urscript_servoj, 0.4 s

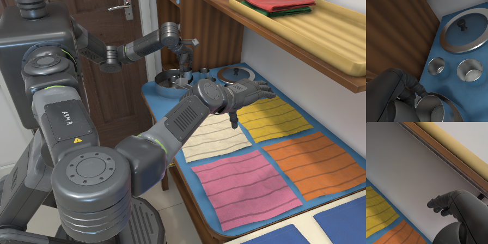R joints 90 85 -95 128 -144 28 -124, 478 -280 1022, 47 17 -86, 81 29 50, 96, tips 15 -12 123, 21 106 124, 4 106 125, -13 107 122, -28 104 102. L joints 35 29 -29 106 6 -106 65, 507 279 868, -1 0 -100, -73 -68 0, 33, tips 15 -13 124, 15 -77 125, 6 -45 63, -10 -42 56, -22 -42 51. Torso joints 293. Base. Camera 105 -822 1470, 26 75 -61, 94 -35 -3
servoj([1.5722, 1.4789, -1.6519, 2.2255, -2.5175, 0.4966, -2.1721]) # right
rq_move(0) # right
set_thumb([0.015, -0.012, 0.123]) # right
set_index([0.021, 0.106, 0.124]) # right
set_middle([0.004, 0.106, 0.125]) # right
set_ring([-0.013, 0.107, 0.122]) # right
set_little([-0.028, 0.104, 0.102]) # right
servoj([0.6098, 0.5083, -0.5007, 1.8438, 0.1086, -1.8575, 1.1374]) # left
rq_move(167) # left
set_thumb([0.015, -0.013, 0.124]) # left
set_index([0.015, -0.077, 0.125]) # left
set_middle([0.006, -0.045, 0.063]) # left
set_ring([-0.010, -0.042, 0.056]) # left
set_little([-0.022, -0.042, 0.051]) # left
set_torso([0.293])
set_base([0.000, 0.000, 0.0000])

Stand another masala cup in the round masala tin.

servoj([0.5519, 0.5051, -0.5077, 1.8191, 0.0806, -1.7788, 1.1657]) # left
rq_move(207) # left
set_thumb([0.016, -0.026, 0.123]) # left
set_index([0.016, -0.065, 0.123]) # left
set_ring([-0.011, -0.043, 0.056]) # left
set_base([0.000, 0.000, -0.0001])
